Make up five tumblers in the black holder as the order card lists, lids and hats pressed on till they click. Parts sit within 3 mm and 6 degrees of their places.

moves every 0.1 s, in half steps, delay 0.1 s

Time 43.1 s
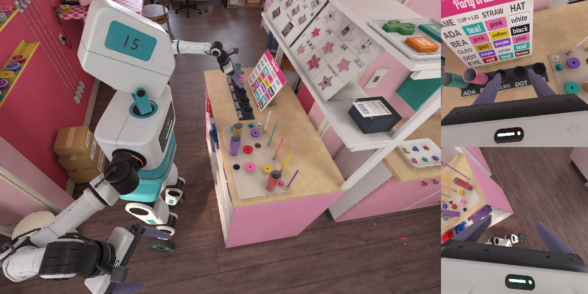C552 R465673281544589515460534415128e379662280 L541709534557582506510500400077e428658537

L500498389500536500500
L496498391500536500500
L492498391497536501500
L490498390497536501500
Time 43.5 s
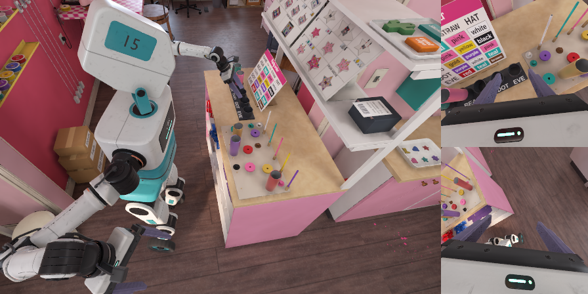C552 R465673281544589515460534415128e379662280 L541708509557582490482501402077e430658538

L488498393500538500500
L485502394500538500500
L485506394497536501500
L489508396497536501500
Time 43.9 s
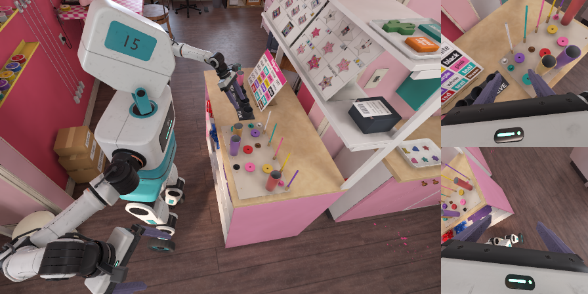C552 R465673281544589515460534415128e379662280 L538708485551582475455501411077e436659538

L490512397500536500500
L492518398500536500500
L496520407500532500500
L502520425498528499500
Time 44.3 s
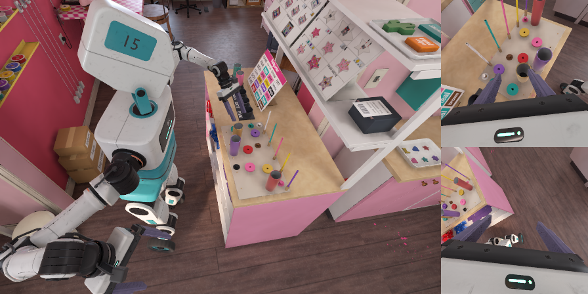C552 R465673281544589515460534415128e379662280 L536711463542582462432500426077e449661537

L504514449497518501500
L501506478499508502500
hold
hold
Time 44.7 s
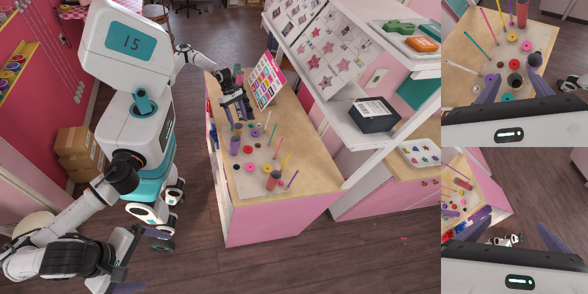C552 R465673281544589515460534415128e379662280 L537714453537582457424500435077e458664535

hold
L501518503
L500536504
L501540503
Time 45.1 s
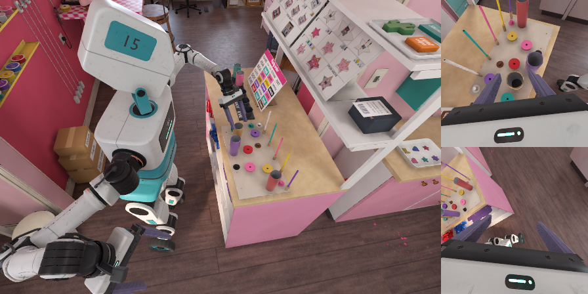C552 R465673281544589515460534415128e379662280 L537716454537582457424500435077e458664535

L502536501
L500528500
L500516500
L500508500
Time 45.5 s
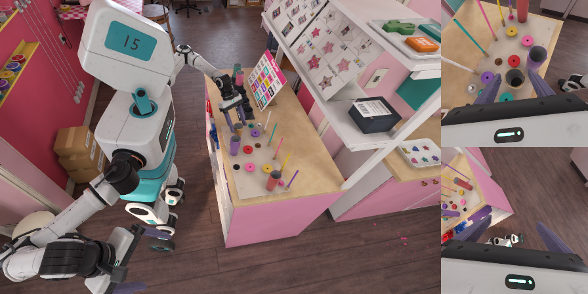C552 R465673281544589515460534415128e379662280 L537724454537582457424500435077e458665535

L500502500
hold
L500500500500500500460
L500500500500500500460
L500500500500500500460
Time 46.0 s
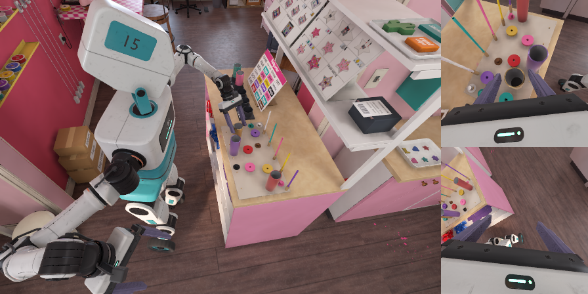C552 R465673281544589515460534415128e379662280 L537724454537582457424500435077e458665535

L500500500500500500460
L500500500500500500460
L500500500500500500490
L500494500500498500490
L502470504500496500490
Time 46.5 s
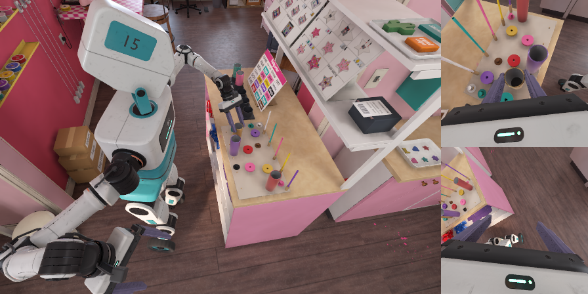C552 R465673281544589515460534415128e379662280 L537724454537582457424500435053e458665535

L505444512501494498500
L506434534500488500500
L508438558500482500500
L510454578500482500500
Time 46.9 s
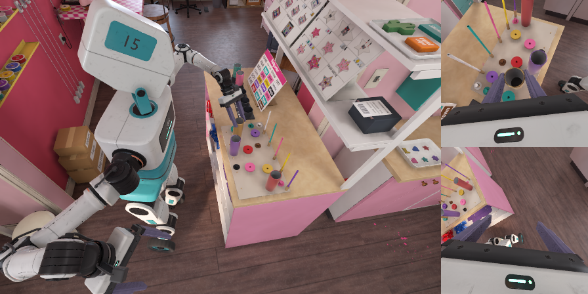C552 R465673281544589515460534415128e379662280 L538714458540582459428500430053e456663536

L512474590500486500500
L513486598500488500500
L514492599501490498500e456496504
L514496599501490498500e465500505
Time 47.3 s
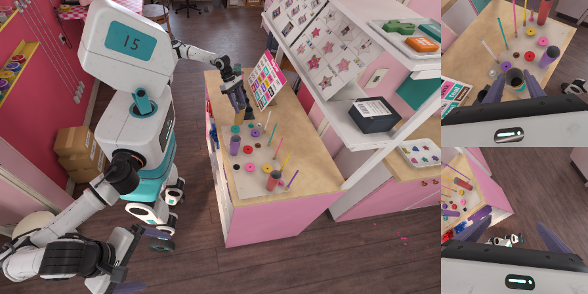C552 R465673281544589515460534415128e379662280 L540707477544582464437500422053e445660538

L513496598500492500500e470498503
L513496598500494500500e480496502
L510498598500494500500e486500501
L510498598502492501500
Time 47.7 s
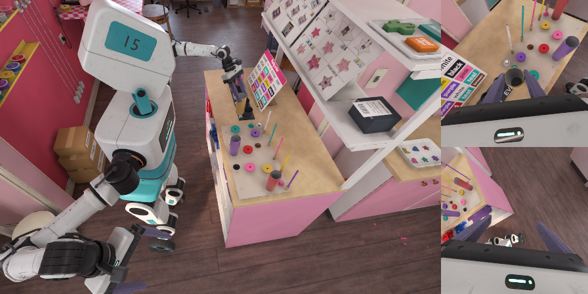C552 R465673281544589515460534415128e379662279 L543706499547582466441499419053e438660538

L512496599503494499500
L511496597501494498500
L511496597500494500500
L511494597502494501500
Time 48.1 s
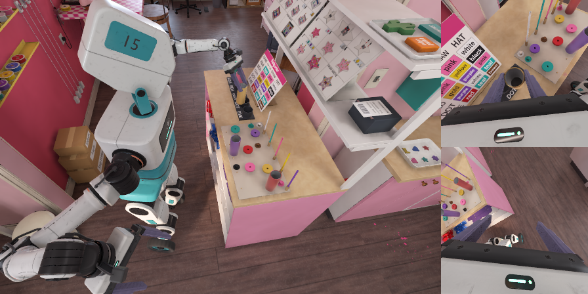C552 R465673281544589515460534415128e379663280 L545706521548582468445500416053e438660538

L510494594
L508494578501496498500
L507496560501496498500
L503496534
